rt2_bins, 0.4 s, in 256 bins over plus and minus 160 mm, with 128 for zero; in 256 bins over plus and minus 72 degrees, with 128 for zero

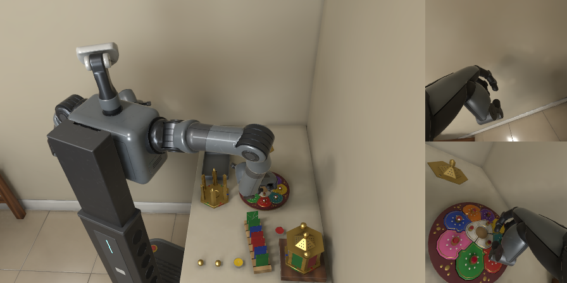R 317 -454 831, 5 -2 -100, 84 -53 5, 10, tips 17 28 108, 26 65 109, 6 44 75, -13 40 67. L 440 244 921, 0 0 -100, -86 -50 0, 9, tips 17 -28 107, 26 -64 109, 6 -44 75, -13 -41 66. Base. Camera -674 -781 2050, 65 37 -67, 44 -90 -6

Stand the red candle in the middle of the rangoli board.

0 128 128 139 129 129 128 227 128 127 128 128 129 128 128 128 128 128 128 128 128 128 128 128 128 128 230 128 128 128 128 128 128 128 128 128 128 128 128 128 128 128
